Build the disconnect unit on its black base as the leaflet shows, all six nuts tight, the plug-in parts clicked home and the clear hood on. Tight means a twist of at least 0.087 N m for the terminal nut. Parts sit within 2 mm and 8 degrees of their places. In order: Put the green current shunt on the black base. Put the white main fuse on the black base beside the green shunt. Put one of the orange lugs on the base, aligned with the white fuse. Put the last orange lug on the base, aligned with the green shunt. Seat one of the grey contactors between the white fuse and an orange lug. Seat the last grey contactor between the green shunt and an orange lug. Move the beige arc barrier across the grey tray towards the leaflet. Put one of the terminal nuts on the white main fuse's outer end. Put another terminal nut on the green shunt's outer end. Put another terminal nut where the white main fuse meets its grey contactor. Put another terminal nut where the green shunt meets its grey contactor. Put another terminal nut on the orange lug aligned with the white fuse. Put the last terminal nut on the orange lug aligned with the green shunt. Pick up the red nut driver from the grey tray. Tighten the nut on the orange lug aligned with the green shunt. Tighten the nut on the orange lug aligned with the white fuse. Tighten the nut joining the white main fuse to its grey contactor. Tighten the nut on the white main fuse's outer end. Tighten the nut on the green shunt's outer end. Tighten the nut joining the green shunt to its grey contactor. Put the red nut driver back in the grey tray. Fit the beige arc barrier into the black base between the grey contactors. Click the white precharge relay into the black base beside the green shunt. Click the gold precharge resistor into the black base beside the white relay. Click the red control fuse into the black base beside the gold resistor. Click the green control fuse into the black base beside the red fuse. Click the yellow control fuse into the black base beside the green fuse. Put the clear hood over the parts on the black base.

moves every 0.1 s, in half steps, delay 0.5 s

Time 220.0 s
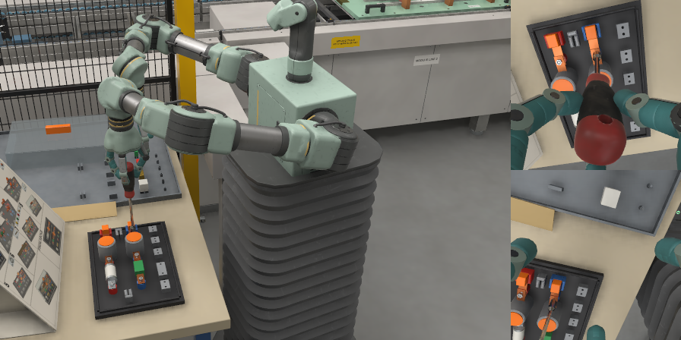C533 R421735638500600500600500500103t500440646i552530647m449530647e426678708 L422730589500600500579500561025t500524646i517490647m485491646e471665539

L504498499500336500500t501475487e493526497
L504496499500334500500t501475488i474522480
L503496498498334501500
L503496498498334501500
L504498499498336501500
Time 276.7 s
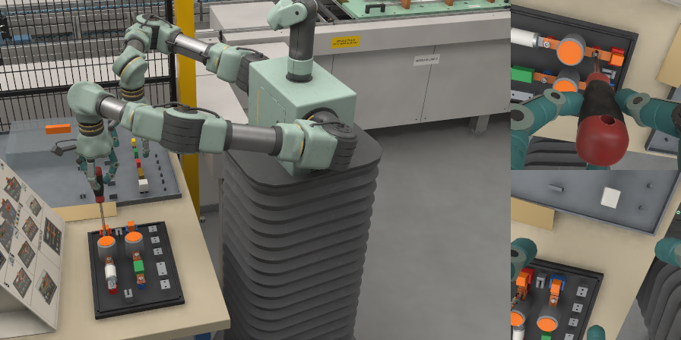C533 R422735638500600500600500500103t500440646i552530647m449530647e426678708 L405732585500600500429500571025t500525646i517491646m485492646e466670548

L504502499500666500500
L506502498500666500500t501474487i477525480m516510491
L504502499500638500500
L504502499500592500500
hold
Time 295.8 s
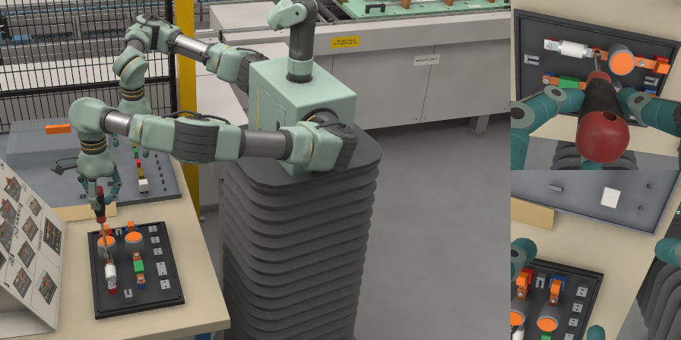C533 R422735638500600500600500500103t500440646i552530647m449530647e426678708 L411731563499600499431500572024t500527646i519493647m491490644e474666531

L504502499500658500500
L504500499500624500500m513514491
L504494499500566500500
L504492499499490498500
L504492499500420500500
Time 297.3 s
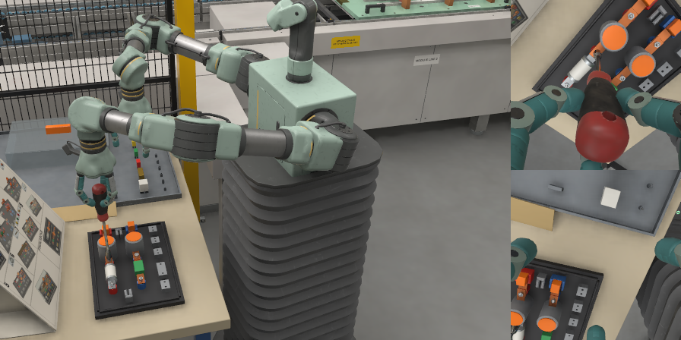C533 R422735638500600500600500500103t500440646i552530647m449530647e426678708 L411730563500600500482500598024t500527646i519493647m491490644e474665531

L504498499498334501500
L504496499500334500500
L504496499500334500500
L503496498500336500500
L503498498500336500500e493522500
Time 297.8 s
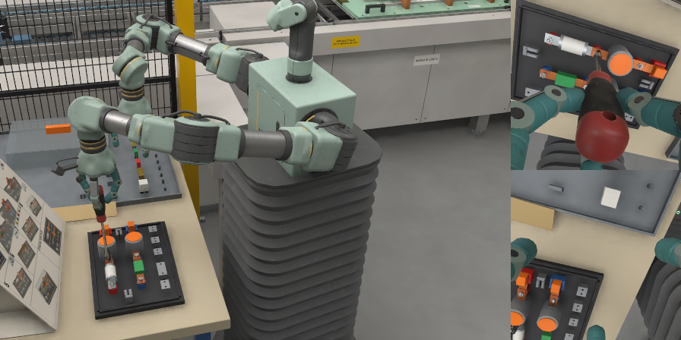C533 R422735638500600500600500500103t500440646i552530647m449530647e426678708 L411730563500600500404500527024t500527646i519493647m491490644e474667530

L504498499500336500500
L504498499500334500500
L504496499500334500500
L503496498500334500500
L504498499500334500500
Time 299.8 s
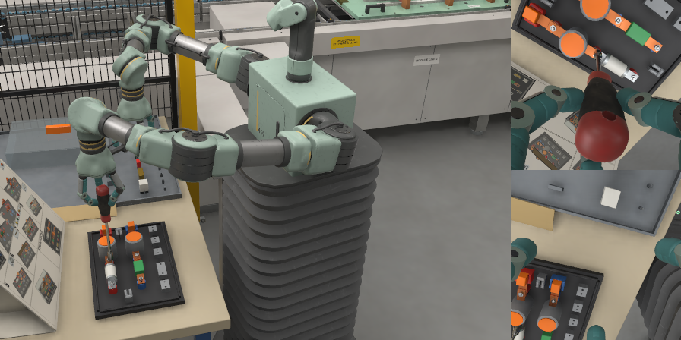C533 R422735638500600500600500500103t500440646i552530647m449530647e426678708 L411730563500600501598500478024t500527646i519493647m491490644e473674528

L504504499500648500500
L503504498500656500500
L506504498500658500500
L507502500500658500500
L507502500500658500500
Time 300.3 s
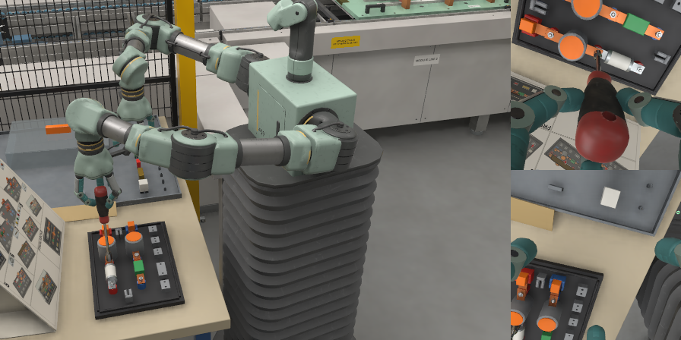C533 R422735638500600500600500500103t500440646i552530647m449530647e426678708 L410731563501600501583500445024t500527646i519493647m491490644e472674530

L507502500501658502500
L509502499501658502500
L509502499501658502500
L509502499498658501500t500472485i477524481m511515491
L506502498498658501500
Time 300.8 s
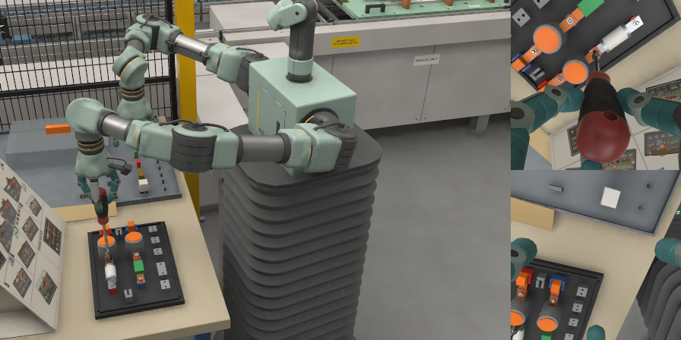C533 R422735638500600500600500500103t500440646i552530647m449530647e426678708 L410731563501600500505500400024t500527646i519493647m491490644e473671530

L504502499498658501500
L504502499500658500500
L504502499500658500500
L504502499500658500500
L504502499500658500500
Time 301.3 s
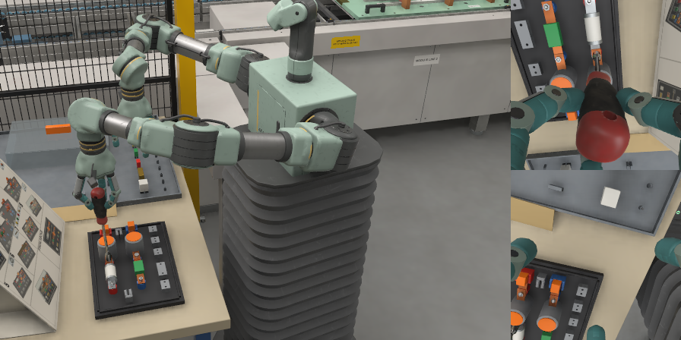C533 R422735638500600500600500500103t500440646i552530647m449530647e426678708 L411731563500600499410500456024t500527646i519493647m491490644e474668530

L504502499500658500500
L504502499500658500500
L504502499500658500500
L504502499500658500500
L504502499502658499500
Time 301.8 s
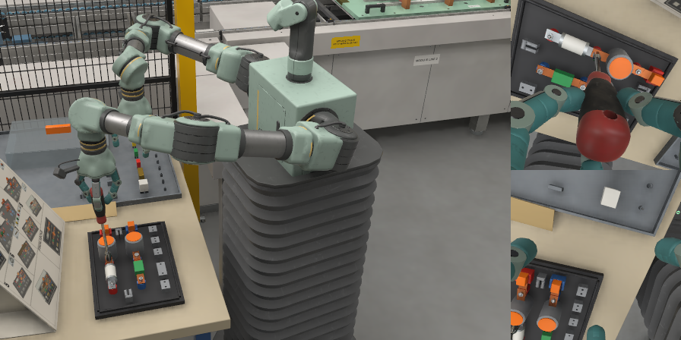C533 R422735638500600500600500500103t500440646i552530647m449530647e426678708 L411731563500600499418500557024t500527646i519493647m491490644e474666531

L504502499502658499500
L504502499502658499500
L504500499500648500500
L504496499500596500500
L504492499500532500500
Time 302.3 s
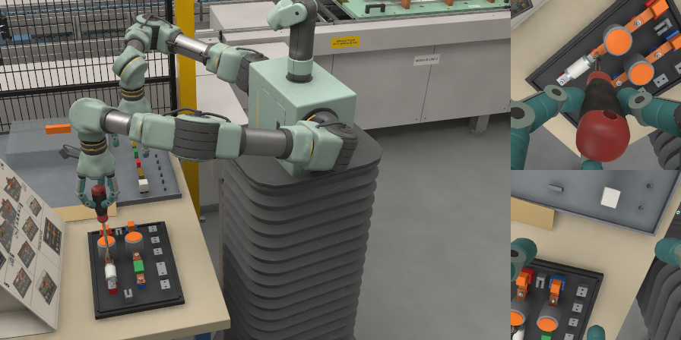C533 R422735638500600500600500500103t500440646i552530647m449530647e426678708 L411731563499600500509500600024t500527646i519493647m491490644e474665531

L504490499500452500500
L504490499500394500500t500476489i481518487m504512496
L504492499500358500500t500478490i482516488m502512496e496514501
L504496499500342500500t500475489i480518486m506513495e496516501
L504498499500336500500t500473487i478520483m510515491
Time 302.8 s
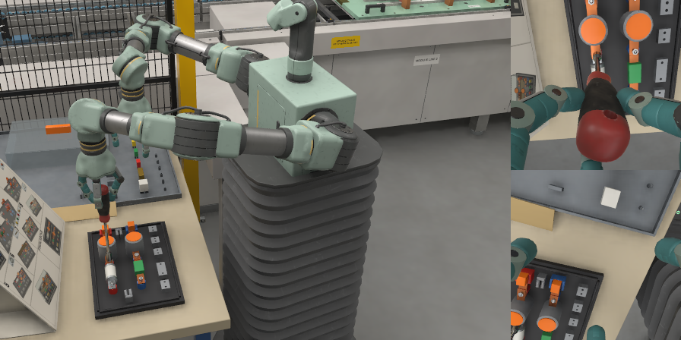C533 R421735638500600500600500500103t500440646i552530647m449530647e426678708 L411731563500600500579500561024t500527646i519493647m491490644e475664531

L504498499500334500500t500471486i476522481m514516489
L504496499500334500500
L504496499500336500500
L504496499500336500500m513515490
L504498499500336500500
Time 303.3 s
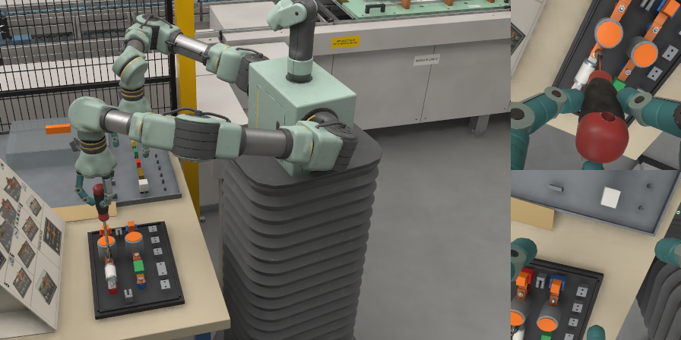C533 R422735638500600500600500500103t500440646i552530647m449530647e426678708 L411730563500600500505500600025t500527646i518492647m490490645e474665531

L504498499500334500500
L504498499498334501500
L504496499498334501500
L504496499500336500500
L504496499500336500500
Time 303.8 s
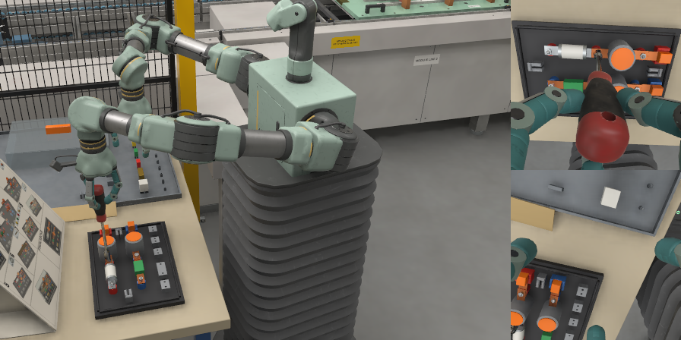C533 R422735638500600500600500500103t500440646i552530647m449530647e426678708 L411730563500600500413500549024t500527646i518492647m490490644e474666531

L503498498500336500500
L503498498500334500500i477523481
L504498499500334500500
L504496499500334500500e494522499
L504496499500336500500
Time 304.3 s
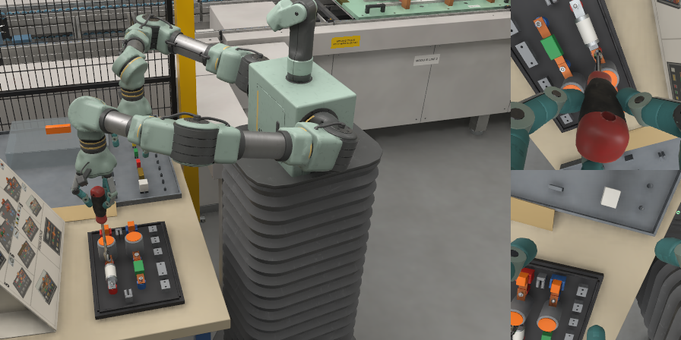C533 R422735638500600500600500500103t500440646i552530647m449530647e426678708 L411730563500600500418500443024t500527646i518492647m490490644e474668530

L504496499500336500500
L503498498500334500500
L503498498500334500500
L503496498500342500500
L504496499500384500500
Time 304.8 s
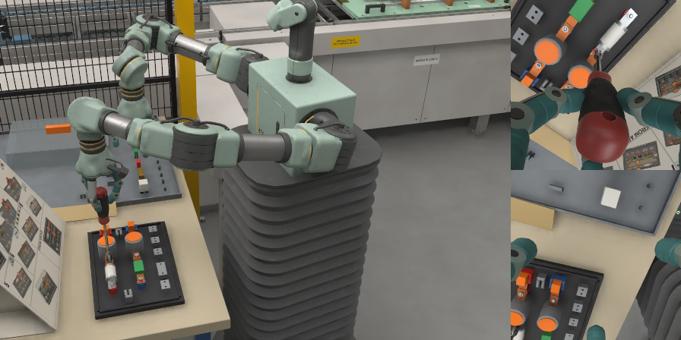C533 R421735638500600500600500500103t500440646i552530647m449530647e426678708 L411730563501600500515500401024t500527646i518492647m490490644e473670529

hold
L504498499500474500500
Lt500474487i480522484m510512492
Lt500478490i484518488m506511495
hold
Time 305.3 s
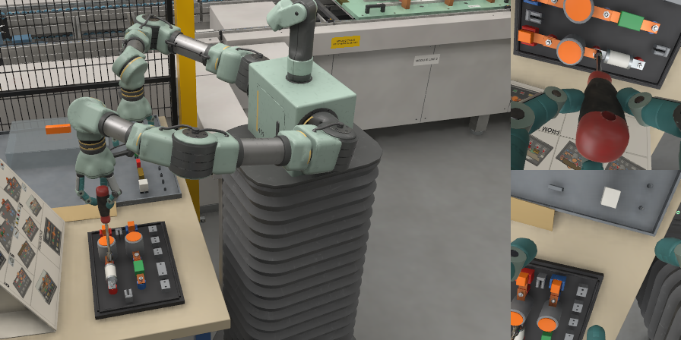C533 R422735638500600500600500500103t500440646i552530647m449530647e426678708 L411730563501600501594500466024t500527646i518492647m490490644e473674528

L500496500
L496498501
L493500500
L496506501
L500508500500526500500
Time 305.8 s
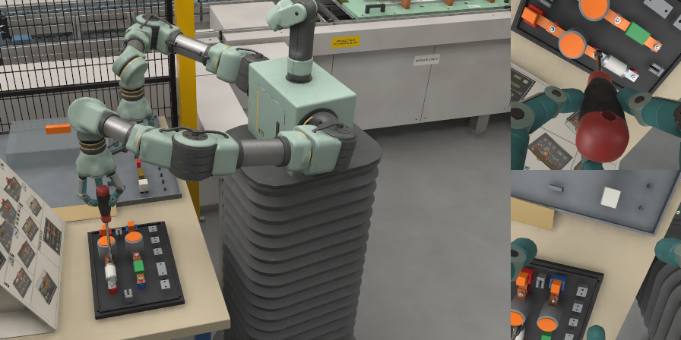C533 R422735638500600500600500500103t500440646i552530647m449530647e426678708 L411730563501600501597500477025t500527646i518492647m490490645e473674528

L504506499498570501500
L504504499498614501500t500476489i483519487m508511494
L503504498500642500500t500474488i480520485m511513492
L503504498500652500500t500472486i477522482m514514489
L505504497500656500500t500471485i476522481m515515488
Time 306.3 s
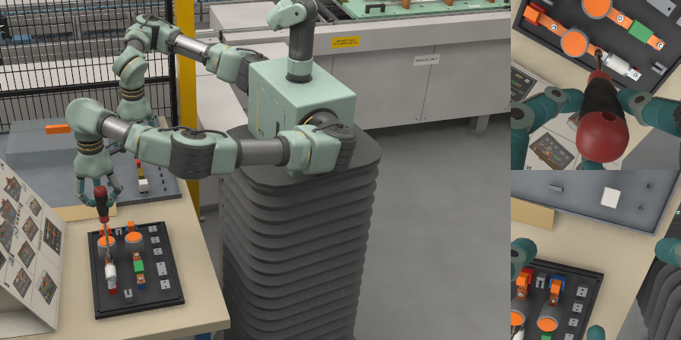C533 R421735638500600500600500500103t500440646i552530647m449530647e426678708 L410731563501600501597500475025t500527646i518492647m490490645e472674530

L506502498500658500500m514515489
L508502497500658500500
L509502499500658500500
L509502499500656500500
L509502499501658502500
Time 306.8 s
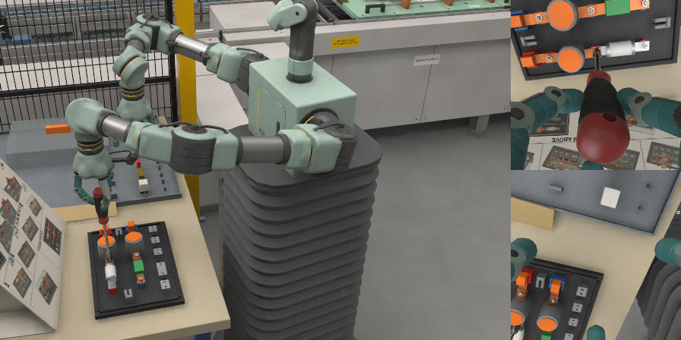C533 R422735638500600500600500500103t500440646i552530647m449530647e426678708 L410731563501600500544500410024t500527646i518492647m491490644e473672530

L509502499501658502500
L509502499501658502500
L506502498498658501500i477523482m514514490
L504502499498656501500
L504502499498658501500
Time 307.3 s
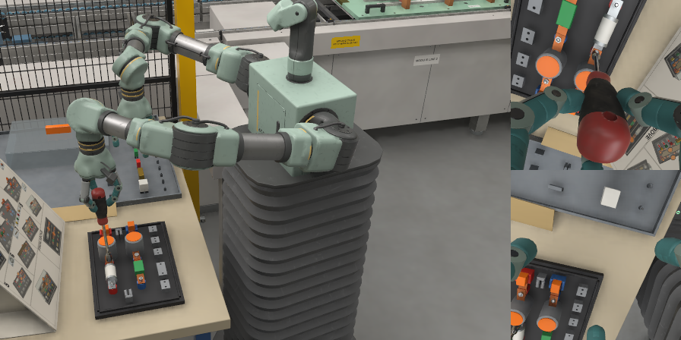C533 R422735638500600500600500500103t500440646i552530647m449530647e426678708 L411731563501600500444500417024t500527646i518492646m491490644e473669531

L503502501500658500500
L504502499500658500500
L504502499500658500500
L504502499500656500500
L504502499500656500500
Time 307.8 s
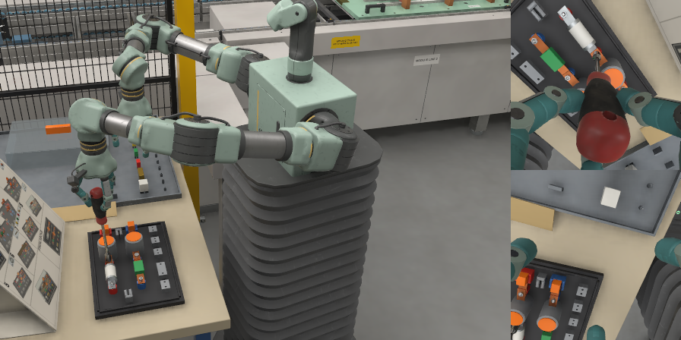C533 R422735638500600500600500500103t500440646i552530647m449530647e426678708 L411731563500600499400500508024t500527646i518492647m491490644e474667530

L504502499500656500500
L504502499502658499500
L504502499502658499500
L504502499500658500500
L504502499500658500500i478524481
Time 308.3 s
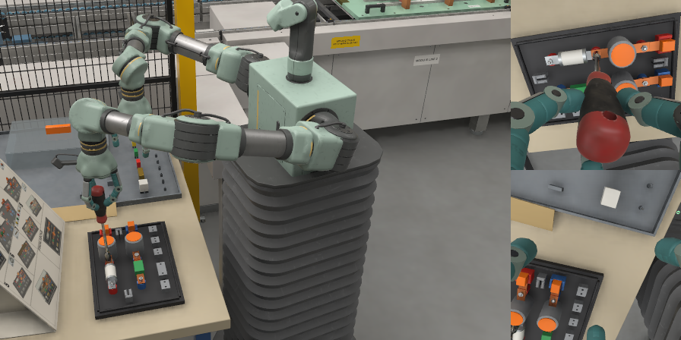C533 R422735638500600500600500500103t500440646i552530647m449530647e426678708 L411731563499600499458500591024t500527646i518492647m491490644e474665531

L504498499500626500500
L504492499500568500500
L504490499500492500500
L504490499500420500500t500473487i480522484m510512492
L506492498500372500500t500478490i484518488m505510495
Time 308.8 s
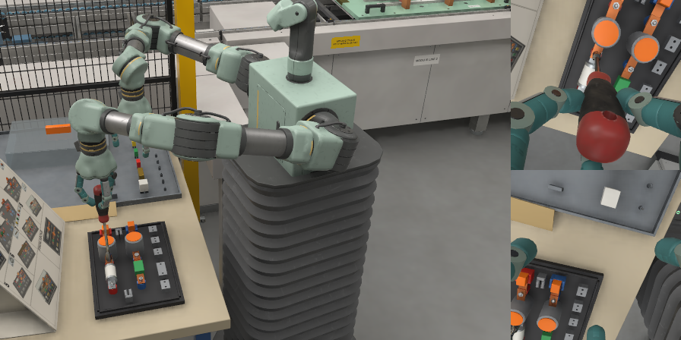C533 R422735638500600500600500500103t500440646i552530647m449530647e426678708 L411731563499600500558500582024t500527646i518493647m491490644e475664531

L506496498500346500500t500476489i482518487m507511494
L504496499500338500500t500474488i479520485m510513492e494516502
L504498499500336500500t500472486i477521482m513514490
L503498501500336500500t500471485i476522481m514515489
L503496498500336500500
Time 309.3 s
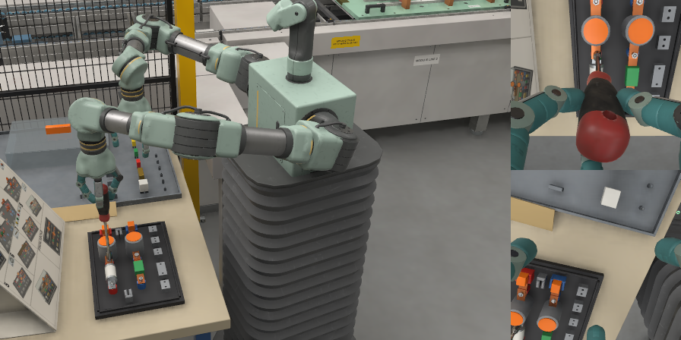C533 R421735638500600500600500500103t500440646i552530647m449530647e426678708 L411731563500600500556500583025t500527646i519493647m491490644e475664531

L504496499500334500500
L504496499500334500500
L504498499500334500500
L504498499500336500500
L504498499500336500500
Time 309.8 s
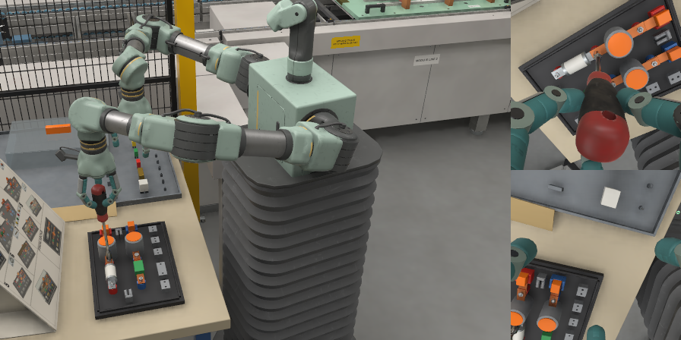C533 R421735638500600500600500500103t500440646i552530647m449530647e426678708 L411731563500600500452500588024t500527646i519492647m491490644e474666531

L504496499498336501500
L504496499498334501500
L504496499500334500500
L504498499500334500500
L503498498500336500500
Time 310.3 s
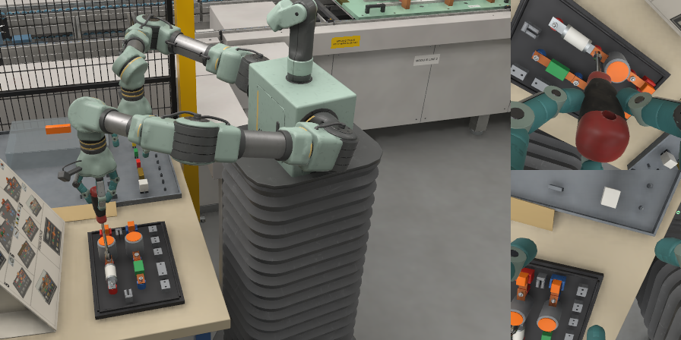C533 R422735638500600500600500500103t500440646i552530647m449530647e426678708 L411731563500600500400500495024t500527646i519492647m491490644e474667530

L503498498500336500500
L503496498500336500500
L504496499500334500500i477523481m513514490e494522499
L504496499500334500500
L504498499500334500500
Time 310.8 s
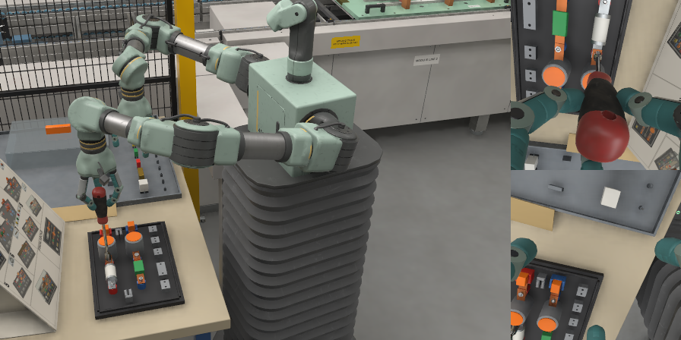C533 R422735638500600500600500500103t500440646i552530647m449530647e426678708 L411731563501600500461500408024t500527646i519492647m491490644e474668530

L504498499500334500500
L503496498500362500500
L503496498500410500500
L504496499500456500500
hold
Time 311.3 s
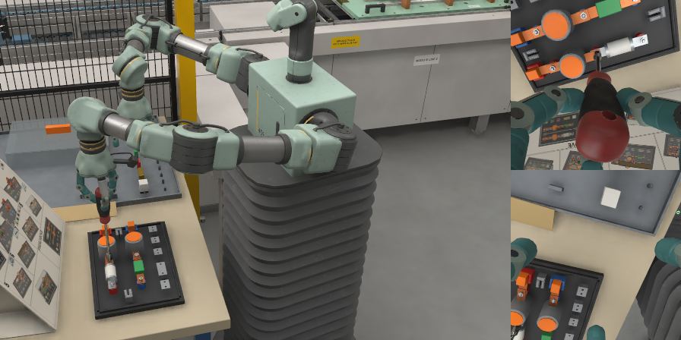C533 R422735638500600500600500500103t500440646i552530647m449530647e426678708 L411731563501600500565500424024t500527646i519493647m491490644e473672529

Lt500476489i483519487m507511495
Lt500478490i484518488m505510495
hold
L500498500
L497500499
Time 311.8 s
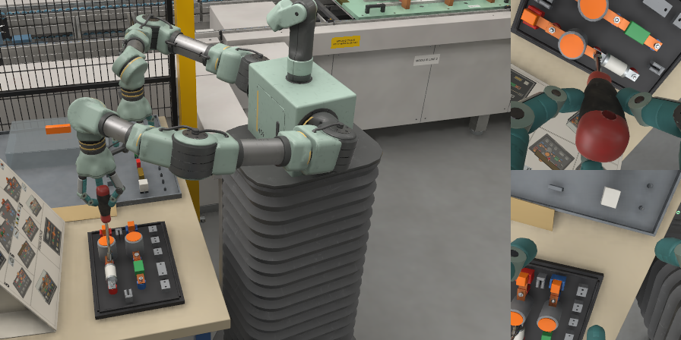C533 R422735638500600500600500500103t500440646i552530647m449530647e426678708 L411730563501600501597500477024t500527646i519493647m491490644e473673528

L496506501
L500510500500508500500
L503508501500550500500
L504504499500598500500
L506498498501636502500
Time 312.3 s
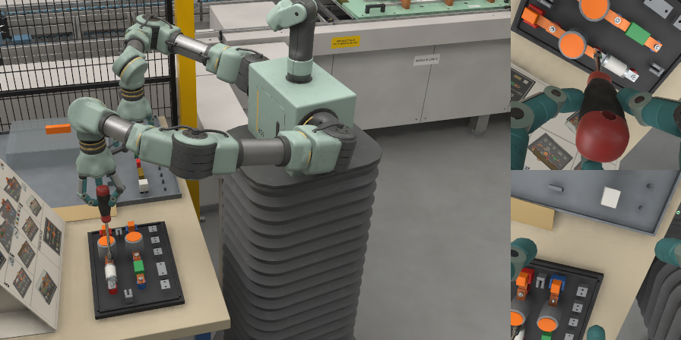C533 R422735638500600500600500500103t500440646i552530647m449530647e426678708 L411731563501600501597500477025t500527646i519492647m490490644e473674529

L509496499501654502500t500475488i481520486m509512493
L508496497501660502500t500473487i478521484m512513492
L511496498500656500500t500471485i476522481m515515489
L508496497500614500500
L506496498498566501500
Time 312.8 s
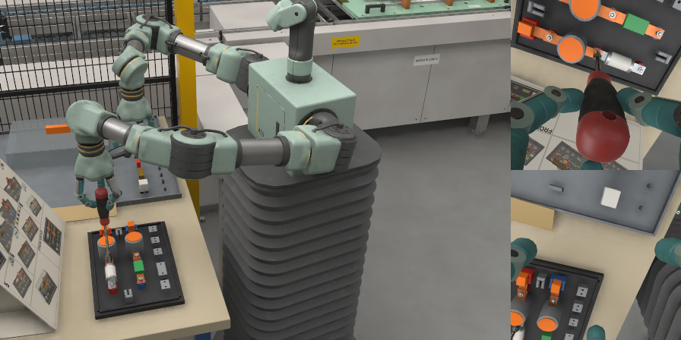C533 R421735638500600500600500500103t500440646i552530647m449530647e426678708 L410732563501600500587499450025t500527646i519492647m490490644e472674529

hold
Lt500476489i483519487m507511495
L504496499500502500500t500478490i484518488m505510496
hold
Lm506510495
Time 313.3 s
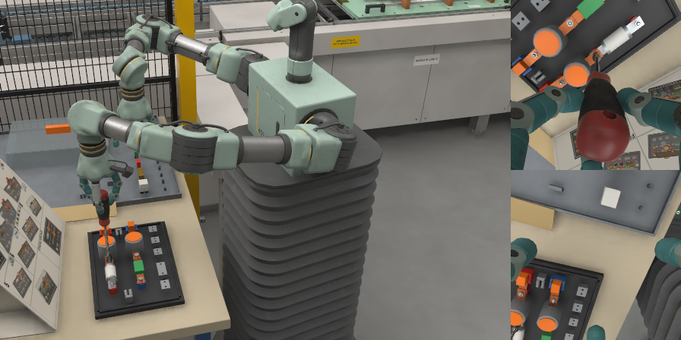C533 R421735638500600500600500500103t500440646i552530647m449530647e426678708 L411732563501600500504500400024t500527646i519492647m491490644e473671529

hold
Lt500488496i491509495m503505498
Lt500501500i499500500m501500500
Li500501500m499500500
Lt500499500i500501500m500501500
L503498498
hold
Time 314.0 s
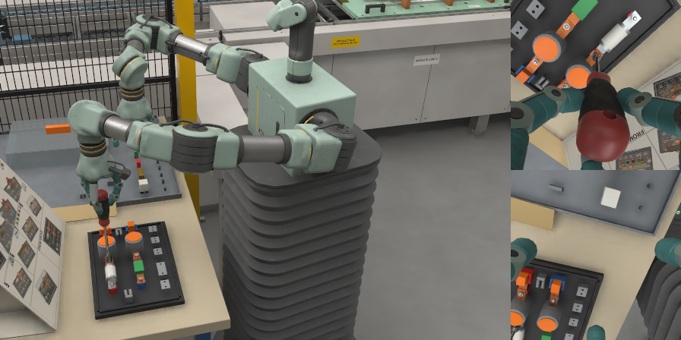C533 R421735638500600500600500500103t500440646i552530647m449530647e426678708 L411732563501600500501500400025t500527646i519492647m491490644e473671529

Lt500497499i499501499
Lm501501499
Lt500496498i498502499
hold
Lm501501499
L502496503t500496499
L500496507i497503499
L498496511m502502500
L496496512t500495499
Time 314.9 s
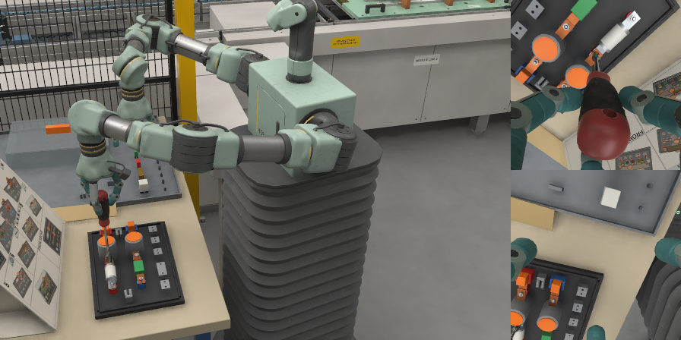C533 R421735638500600500600500500103t500440646i552530647m449530647e426678708 L411732563501600500501500400028t500529646i520491647m490489645e473671529

Lt500495498
L501498504t500497498i498503498m500502499
L503498501
hold
hold
hold
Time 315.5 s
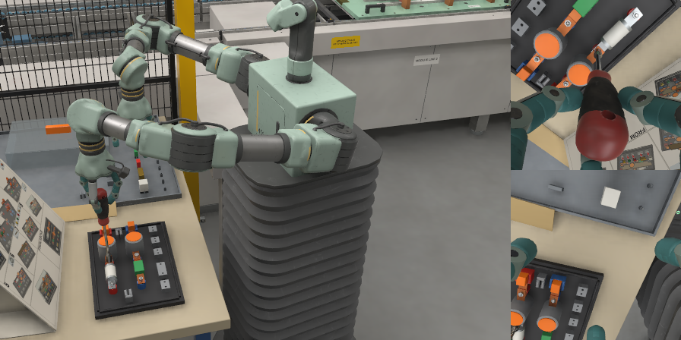C533 R421735638500600500600500500103t500440646i552530647m449530647e426678708 L410732565501600500501500400028t500528647i520491648m490489645e472671531

R494504477485496496500t500511500i494496500m507496500 Li499503499m500501499
R487512451469490490500t500515500i491494500m510494500
R474524419446484484500i491494500m510494500
R465532398431480479500t500505500i490494500m510494500 Lt500497499
R460538383418480478500t500504500i490494500m510494500
R457542375413480479500t500511500i490494500m510494500
